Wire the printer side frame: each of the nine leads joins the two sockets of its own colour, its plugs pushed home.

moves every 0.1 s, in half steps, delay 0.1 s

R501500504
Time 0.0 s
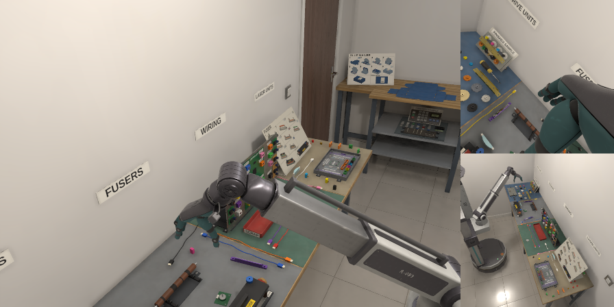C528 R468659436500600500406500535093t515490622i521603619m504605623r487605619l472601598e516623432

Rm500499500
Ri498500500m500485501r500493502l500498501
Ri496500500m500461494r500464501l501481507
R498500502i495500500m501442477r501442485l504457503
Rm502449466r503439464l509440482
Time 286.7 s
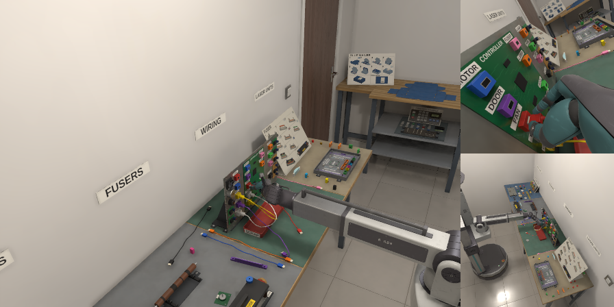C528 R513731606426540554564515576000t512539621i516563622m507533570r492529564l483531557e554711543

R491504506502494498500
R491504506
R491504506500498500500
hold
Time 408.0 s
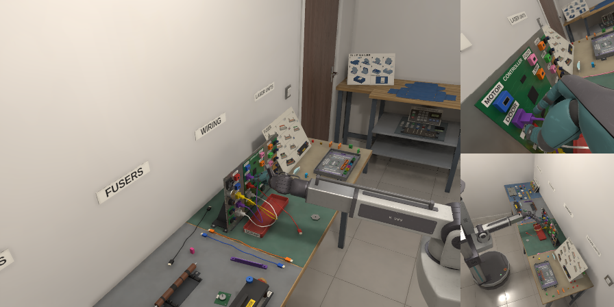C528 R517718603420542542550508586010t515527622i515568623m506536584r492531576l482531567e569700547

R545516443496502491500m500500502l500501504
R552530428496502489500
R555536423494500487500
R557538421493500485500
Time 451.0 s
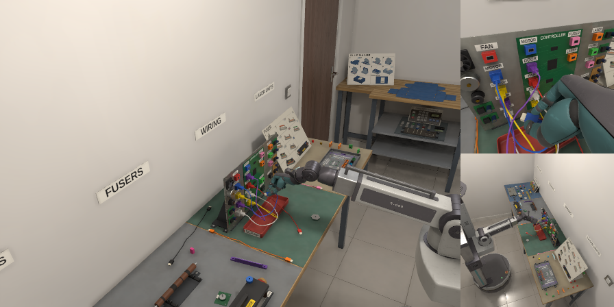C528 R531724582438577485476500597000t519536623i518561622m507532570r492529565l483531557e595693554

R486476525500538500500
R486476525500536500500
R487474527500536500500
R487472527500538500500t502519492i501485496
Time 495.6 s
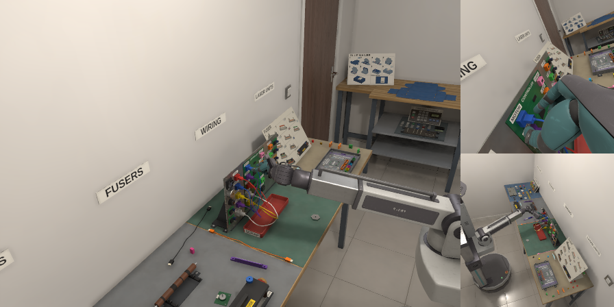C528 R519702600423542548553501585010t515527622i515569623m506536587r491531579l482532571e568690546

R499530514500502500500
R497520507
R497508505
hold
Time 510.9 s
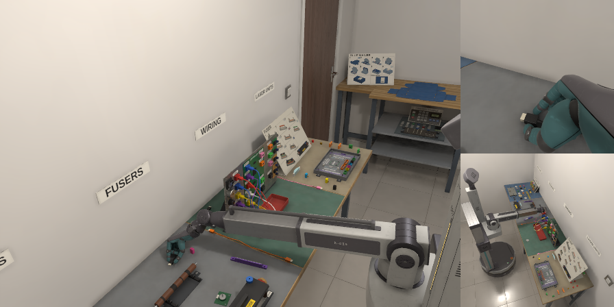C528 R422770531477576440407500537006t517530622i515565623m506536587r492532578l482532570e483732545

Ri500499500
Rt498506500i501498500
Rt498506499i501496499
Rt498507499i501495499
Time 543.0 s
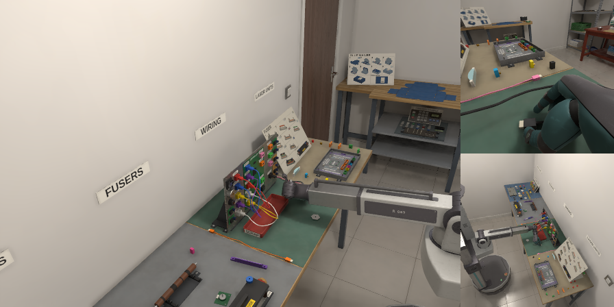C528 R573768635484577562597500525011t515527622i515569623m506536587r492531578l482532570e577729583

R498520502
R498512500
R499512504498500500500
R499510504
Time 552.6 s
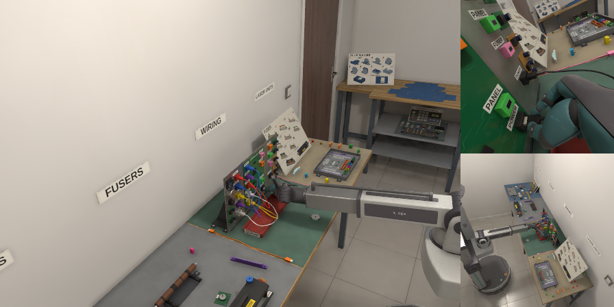C528 R533757635430545555566513574000t512536622i518561622m507532570r492529563l483531556e573731576

R494504499512506510500
R494502503505498505500
R495502507498490500500
R493498507487498498500
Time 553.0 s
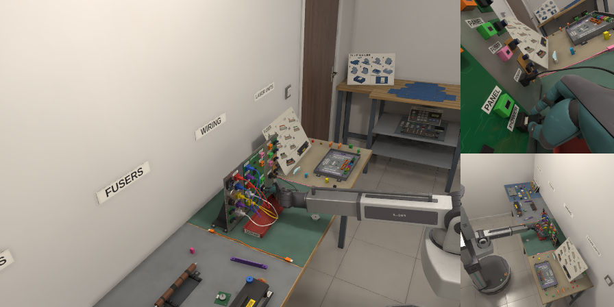C528 R533757635428540556565513575000t512537621i518561622m507532570r492529563l483531556e574733575

R491496504483512497500
R491498504489506498500
R493502505500492500500
R495506507511486504500
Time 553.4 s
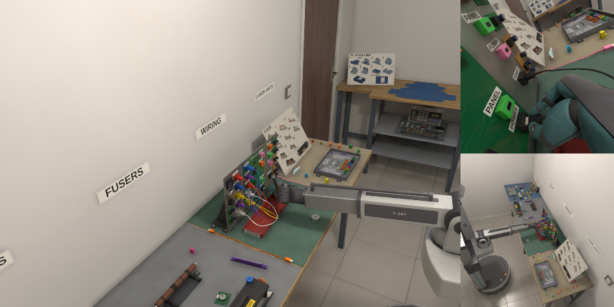C528 R533757635430545555567517572000t511537621i518561622m507532570r492529563l483531556e573730576

R495508507515488505500
R492504503505502505500
R488500502492514501500
R490500502491508497500
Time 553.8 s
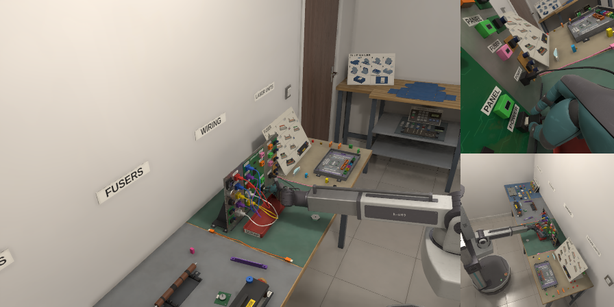C528 R533757636429541557567517572000t511537621i519561622m507532570r492529563l483531556e573732576

R492500503499494496500
R493502505
hold
hold
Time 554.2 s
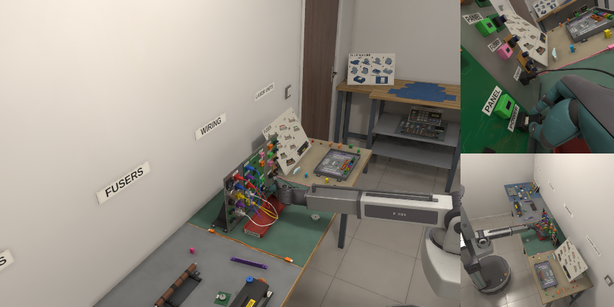C528 R533757636429543555566516573000t511537621i519561622m507532570r492529563l483531556e573731576

R494502503t506518493i500481494
R496500503t506516494i500483494
R496500503t506515494i501484495
Rt506515495i502485496
Rt506515495i502486496
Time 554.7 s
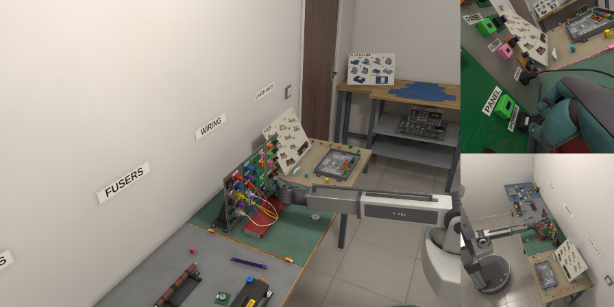C528 R533757636428543555566516573000t510536622i516560622m507532570r492529563l483531556e574731576

Rt506514495
Ri502487496
hold
hold
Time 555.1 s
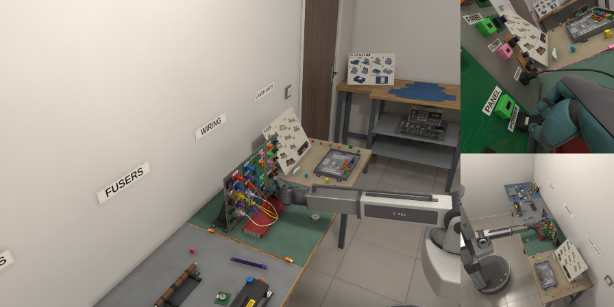C528 R533757636428543555566516574000t510536622i516561622m507532570r492529563l483531556e574731576

R500500500
R502500500
R504500499501496494500t505512496i502488497
R504498499502494489500t504508498i501492498m500500501
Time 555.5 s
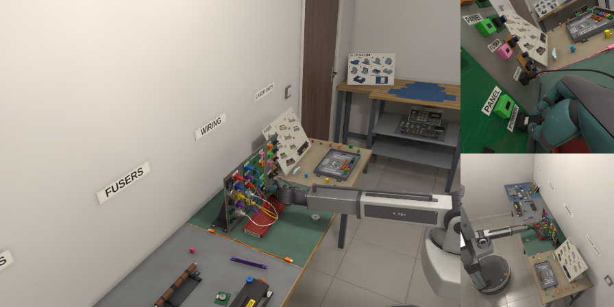C528 R533757635428543555566515574000t512536622i516561622m507532570r492529563l483531556e574731576

R506496499502492487500t504507498i501493498m500500503r500501501l501500503
R504496499501492486500m500501504r500501502l501500504
R502498500500494490500i501493499m500501504r500501503l501500504
Rm500501503l501500504
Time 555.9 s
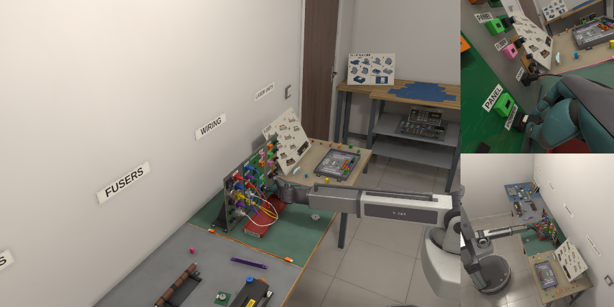C528 R534756635430550551562508578000t514535622i516562622m507533574r492530566l483531559e576729576

R500500500
hold
hold
hold
R500502502502494500500t501510497i501491498
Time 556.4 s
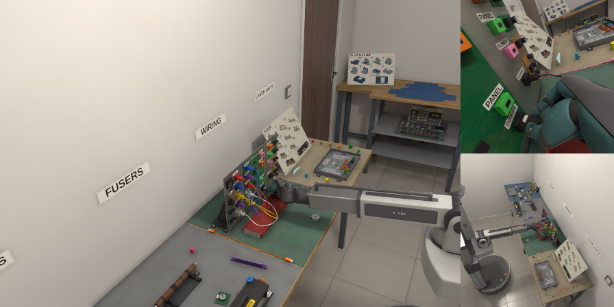C528 R534756635430550551562508578000t515535622i516561622m507534575r492530568l483531561e576729576

R500504502506488497500m500499499r499500498l501500500
R501504504507484495500m500499498r499500497l501500499
R501502504505484495500r499500496
R499502504504490497500t501511496m500500498l501500499
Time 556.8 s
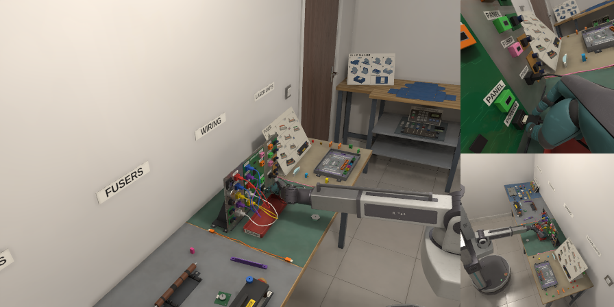C528 R534757635427550546555503584000t514534623i516560622m507533574r492530567l483530560e579731576

R495500505
R495500505
R496500503
R496498503499500496500
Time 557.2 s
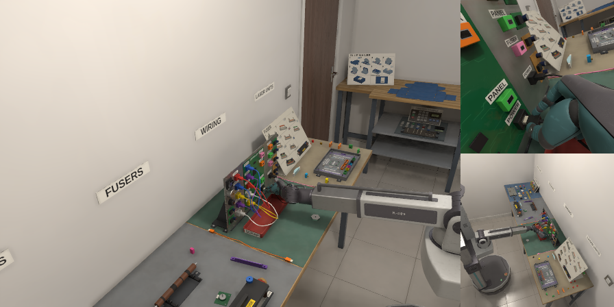C528 R534757635426550545553502585000t514534622i516561622m507533573r492530566l483530559e580731578

R496498503501498494500
R496500503500494500500t503512497i502491498m500500499r500500498
R499502504497492507500t503513496i502489497l501500499
R498502502496498513500t503515495i502487497m500500498r500500497
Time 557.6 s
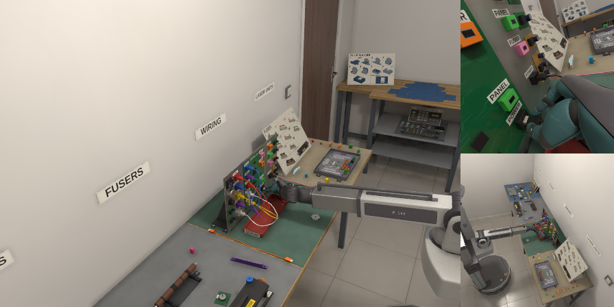C528 R533757636425551542550502586000t513535622i516561622m507533572r492529566l483530559e580731578

R498502500499506516500t504517494i502485496
R496502499500512510500t504518493i502483495
R494500499500510500500t505520492i503482494
R494498501502502489500
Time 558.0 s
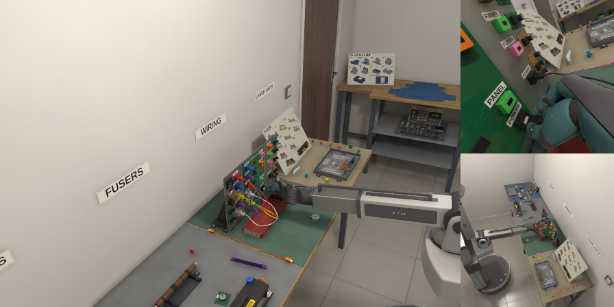C528 R533757635424546546554506584000t513535622i516560622m507533571r492529564l483530557e580732577

R497498505503494485500
R497500505501494494500
R498502502501498504500
hold
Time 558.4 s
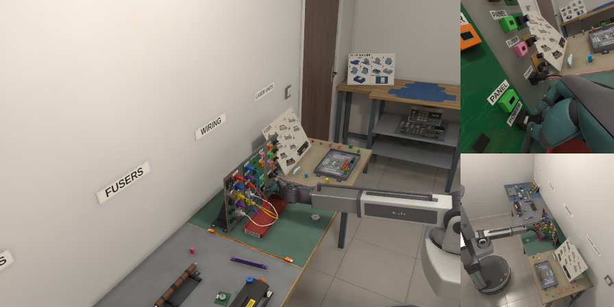C528 R533757636425548545552503585000t513536622i517561622m507533571r492529564l483530557e580731578

R496502503498500502500
hold
R496500503500500500500
R496500503500502500500
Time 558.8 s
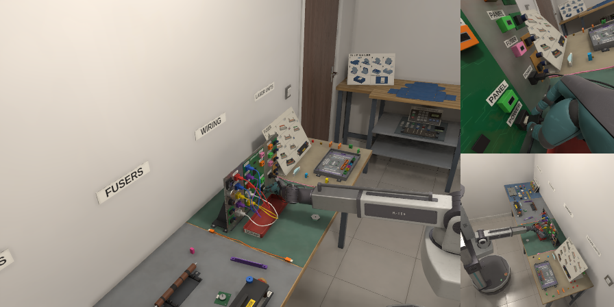C528 R533757636424548544552504585000t513536622i517561622m507533571r492529564l483530557e580731578

R498500500495510505500
R498500498489520508500t506520492i502481494m500500499l500501500
R496502499497520509500t504520492
R496502501508512509500
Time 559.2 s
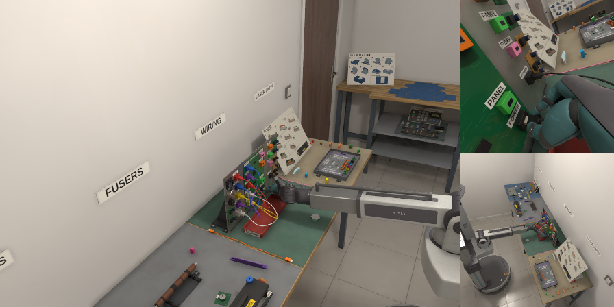C528 R533757635427546551561509579000t513536622i517561622m507533570r492529564l482531557e576731576

R499502504505498507500
R499502506495488505500
R497500507487494498500
R495496505484504493500
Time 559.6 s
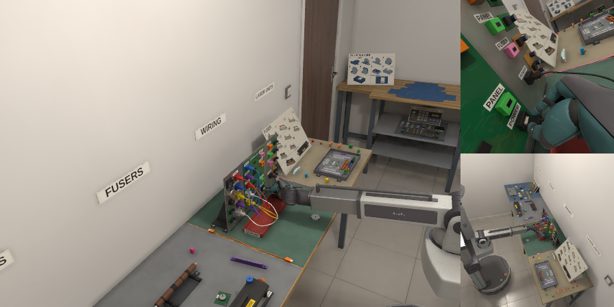C528 R533757636424545548558512581000t512536622i517560622m507533570r492529564l482531557e578731577

R492498501495508493500
R492502499507508495500
R494504501508502501500
R496504503503494506500
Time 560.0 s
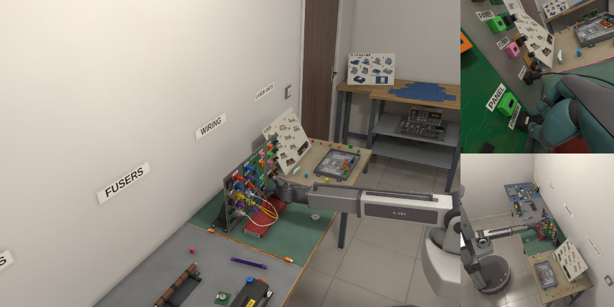C528 R533756635428547551562510578000t512536622i517561622m507533570r492529564l482531557e575730577

hold
hold
hold
R494504503506506509500t505521491i503479493l501500500
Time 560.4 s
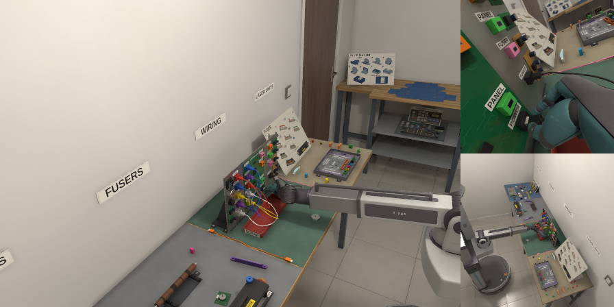C528 R533756635426546549560511579000t512536622i517561622m507533570r492529564l482531557e577731577

R492506501509508515500
R492504503504498509500
R495502507496490503500
R493500507487500498500
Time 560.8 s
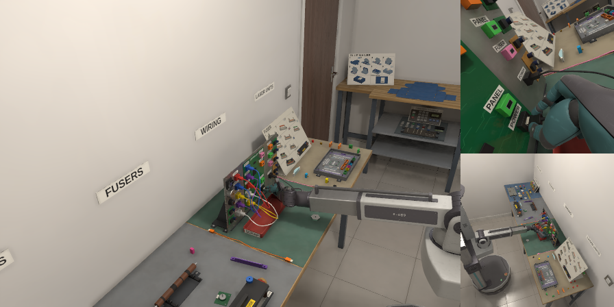C528 R533757636423539550559513580000t511536622i517561622m507533570r492529564l483531556e578733577

R491498504483512497500
R491500504489506498500
R493502505498492500500
R493504507511486502500
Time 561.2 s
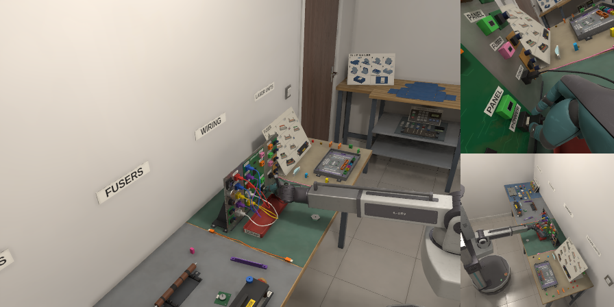C528 R532756636425544550562518576000t510537621i517561622m507533570r492529564l483531556e575729577

R493508507515488505500
R492506503505502505500
R488502502492514501500
R489502504493508497500
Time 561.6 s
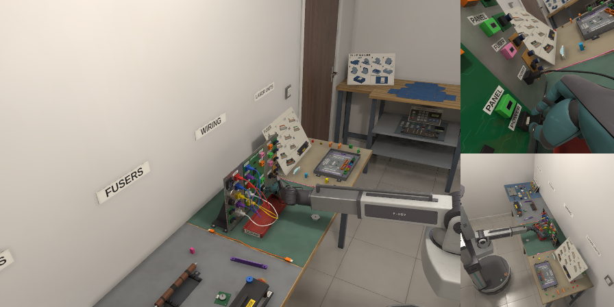C528 R533757636423540550560516579000t510537621i517561622m507533570r492529564l483531556e578733577

R493502505499496496500
R493502505
R493502505500496500500
hold
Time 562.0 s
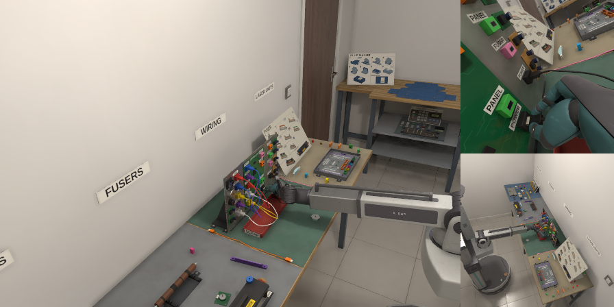C528 R532756636424542549560516578000t510537621i517561622m507533570r492529564l483531556e577731577

hold
R496502503
R500502500502500498500t507518493i502481494
R504500497505496493500i502482494
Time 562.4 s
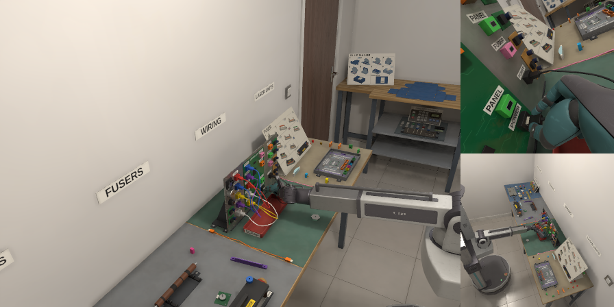C528 R533757636424542549559516579000t511536622i517561622m507533570r492529564l483531556e578731577

R507500495506492489500t506517494
R504500497504494491500t505512496i502488497
Rt504508498i501492498l501500501
R498500502m500500502r499500500l501500502
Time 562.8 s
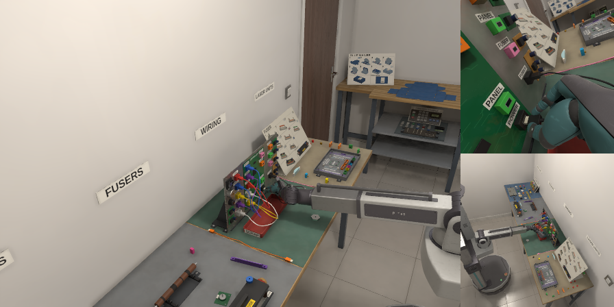C528 R533757635424545547557510582000t513535622i517561622m507533570r492529564l483531556e579731576

Rm500500503r499500501l501500503
Rl501500503
hold
Rt502511496m500500501l501500502
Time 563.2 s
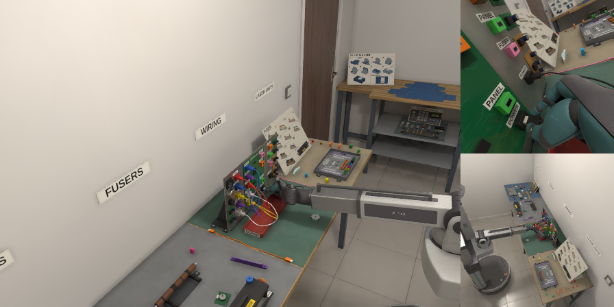C528 R533757635424545548557510582000t514534623i517560622m507533573r492529565l483531558e579731577

R503502504498498502500t502512496i501491498r500500499l501500501
R503504506499496504500m500500499r500500498l501500500
R501502506499496504500
R496500503m500500498
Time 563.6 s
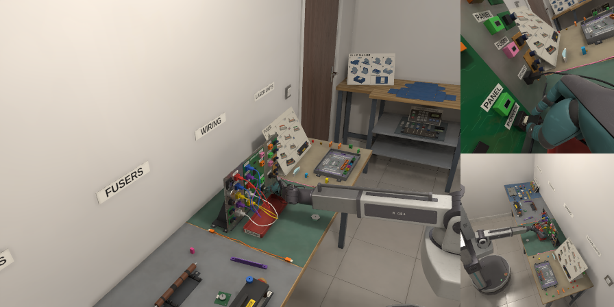C528 R534757636422543546555512583000t514534623i517560622m507533572r492529565l483531558e581732578

Rl501500500
R496500501
R496498503498502498500
R494498503
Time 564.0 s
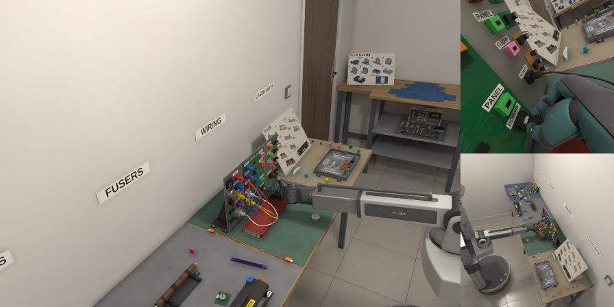C528 R533757636423544546555512582000t513534623i517560622m507533571r492529565l483531558e580731578

R496500503500498502500t503514495i501489497m500500499r500500498l501500500
R496502503503496508500t503515494i501487496
R496502503503502506500t503517494i502485496
R494502501498508500500t504514495i502486496l501501500
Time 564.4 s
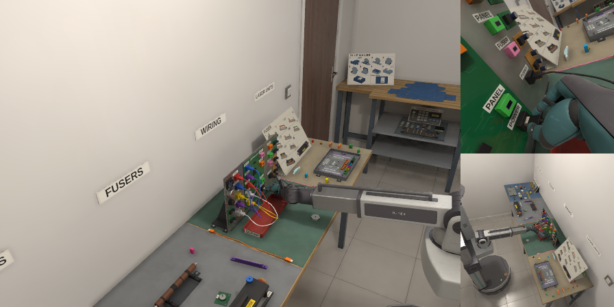C528 R533757636421541545554513583000t512535622i516561622m507533571r492529564l483530557e581732578

R494500503495504495500t504516494i502484495
R495498505493496493500t505518493i503483495
R494502503498500500500t505520492i503481494
R494504499504508509500t505521491i503480493
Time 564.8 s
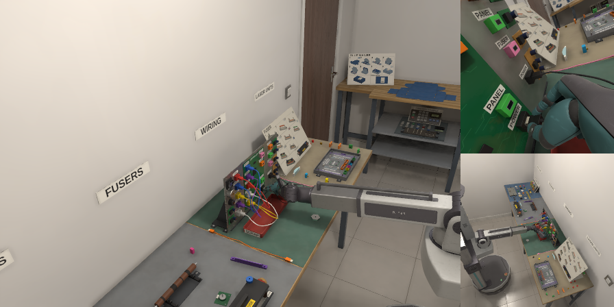C528 R533756636423544546556514581000t512535622i516560622m507533570r492529564l483531557e579731578

R494504501501504506500
R495502505498496498500
R495500505497494496500
hold
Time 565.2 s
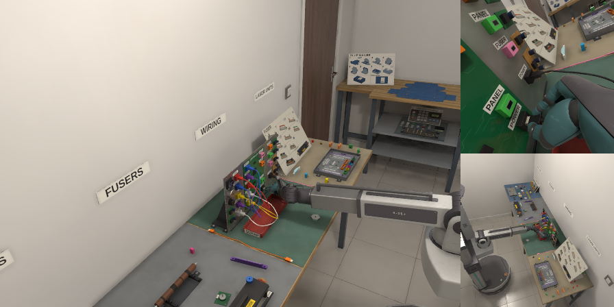C528 R533757636422543546557515581000t512536622i516561622m507533570r492529564l483531557e579731578

hold
hold
R496502503501496504500t505521491i504478493m500500499
R496500503503492506500
R494500501500502500500
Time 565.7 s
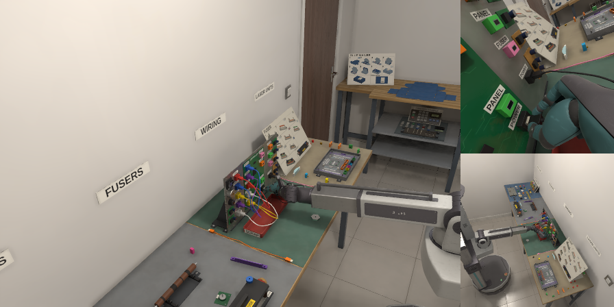C528 R533756636421542545555516582000t512536622i516561622m507533570r492529564l483531557e580731578

R490498500495510495500
R490500502500502500500
R493502505507490505500
R493502505500498502500
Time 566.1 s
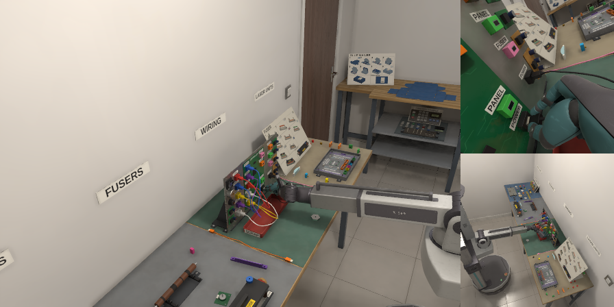C528 R533756636421542546556516582000t512536622i519560622m507533570r492529564l483531557e580732578

R488500502493510495500
R489502504498502498500
R493506505505488505500
R492506503505496505500
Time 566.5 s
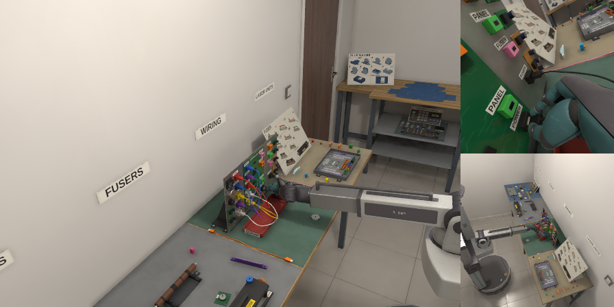C528 R532756636422542546556516581000t511535622i520559622m507533570r492529564l483531557e580731579

R490502502498508500500t507523491i500480492
R490502502497506496500
R491502506499496496500
R493502505500494498500
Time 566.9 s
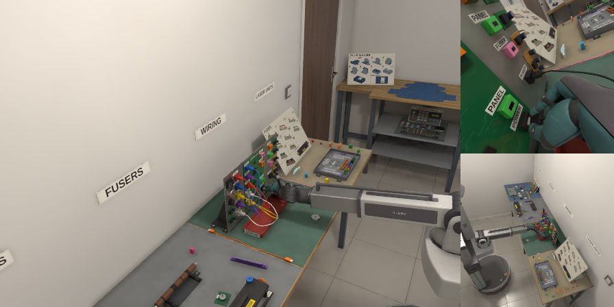C528 R532756636422542547557516580000t510536622i520559622m507533570r492529564l483531557e579731578

hold
hold
hold
hold
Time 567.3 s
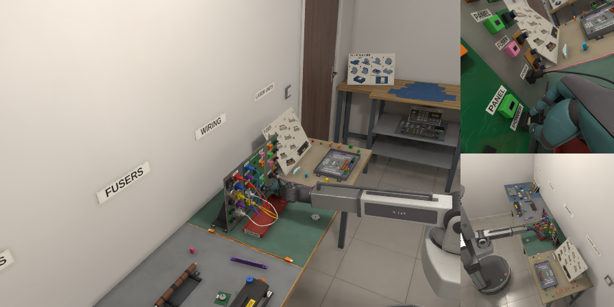C528 R532756636422543545556516581000t510536622i520559622m507533570r492529564l483531557e579730579

hold
hold
hold
hold
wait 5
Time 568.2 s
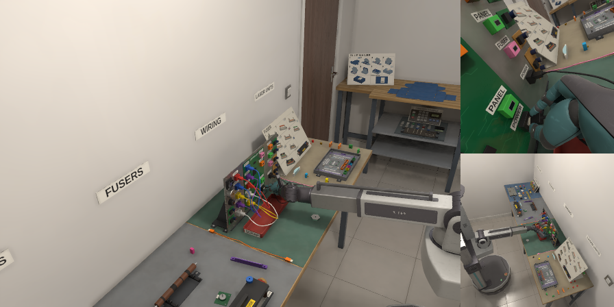C528 R532756636422543545556516581000t509536622i520559622m507533570r492529564l483531557e579730579

hold
hold
hold
hold
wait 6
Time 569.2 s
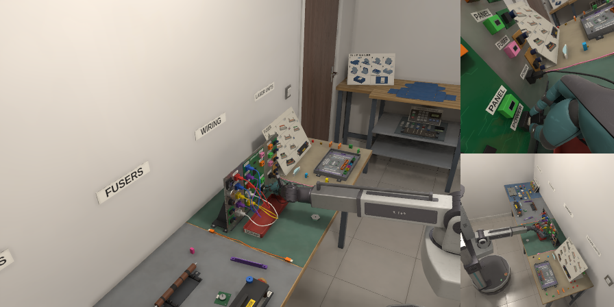C528 R532756636422543545556516581000t509536622i520559622m507533570r492529564l483531557e579730579

hold
hold
R496504503
R502504500t508520492i500482493
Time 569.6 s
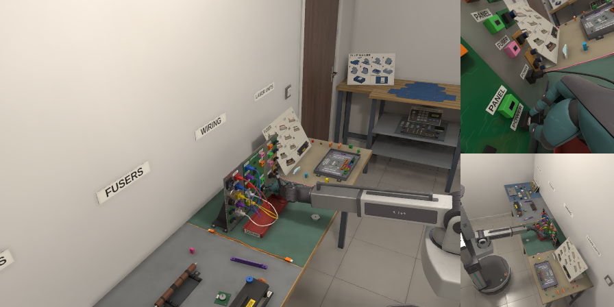C528 R532756636422543545556516582000t509536622i520559622m507533570r492529564l483531557e579730579

R508502497498500490500t508519493i499483494
R513498494499502482500t507515495i498487496
R521494490497504474500t507510497i497492497
R522496488497506472500t506509498i499493498m500500502r499500500l501500502
